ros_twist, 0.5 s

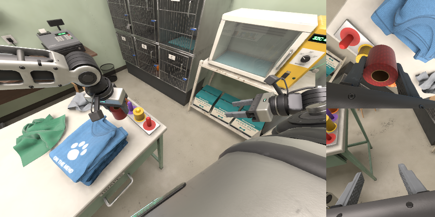R 230 -431 985, 68 24 -69, 33 -94 0, 67. L 442 -17 994, 20 -14 -97, 58 81 0, 52. Base. Head -29 49. Camera 109 -38 1325, 58 -32 -75, -48 -88 0

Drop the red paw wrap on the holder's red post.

right_twist: {linear: {x: 0.002, y: 0.001, z: 0.000}, angular: {x: 0.00, y: 0.00, z: 0.00}}
right_gripper: {position: 0.067}
left_twist: {linear: {x: 0.001, y: 0.001, z: 0.000}, angular: {x: 0.00, y: 0.00, z: 0.00}}
left_gripper: {position: 0.048}
cmd_vel: {linear: {x: 0.000, y: 0.000}, angular: {z: -0.239}}
head: {pan: 0.00, tilt: 0.00}
